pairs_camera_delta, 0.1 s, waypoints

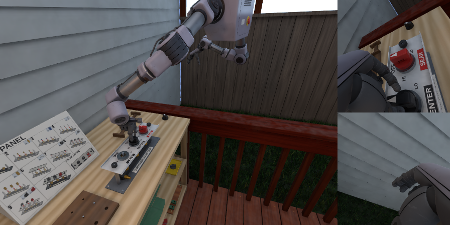R 225 -446 1587, 5 87 49, -81 -26 53, 96, tips 15 -12 123, 26 105 124, 5 106 125, -16 106 122, -40 102 103. L -181 119 884, 4 87 49, 2 49 -87, 13, tips 13 -27 124, 22 -65 125, 5 -44 64, -12 -42 58, -28 -40 52. Base. Camera 686, -4 -87 -49

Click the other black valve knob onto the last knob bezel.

R: position x=+0 y=-1 z=-1 rotation rx=-0.2 ry=+0.0 rz=+0.0 thumb thumb_x=+0 thumb_y=+0 thumb_z=+0 | L: position x=+1 y=-27 z=-9 rotation rx=+0.0 ry=+0.2 rz=+0.0 grip=+10 thumb thumb_x=+1 thumb_y=+6 thumb_z=+0 index index_x=+1 index_y=-7 index_z=+0 middle middle_x=+0 middle_y=+0 middle_z=+6 ring ring_x=+0 ring_y=+1 ring_z=+5 little little_x=+0 little_y=+1 little_z=+4 | base forward=+0 left=+0 turn_left=+0.0
